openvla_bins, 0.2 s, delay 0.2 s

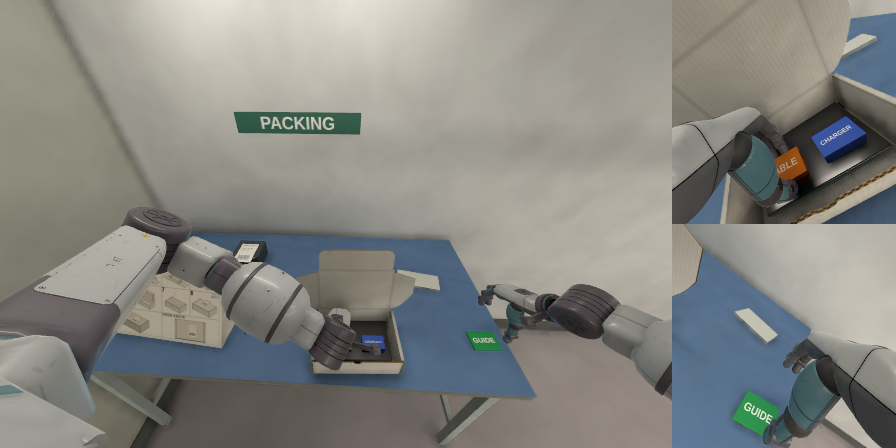R 490 289 689, 0 80 60, -2 -60 80, 100, tips 21 -2 153, 30 118 154, 6 118 154. L 15 369 709, 0 82 58, -1 58 -82, 44, tips 22 -25 153, 30 -89 154, 6 -90 154. Base. Head 17 36. Camera 1552, 0 -81 -58

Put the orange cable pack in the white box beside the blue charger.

128 128 128 128 128 128 215 128 128 128 128 128 128 128 128 128 128 129 128 128 128 128 98 128 131 128 128 126 128 128 126 128 128 128 128 128 128
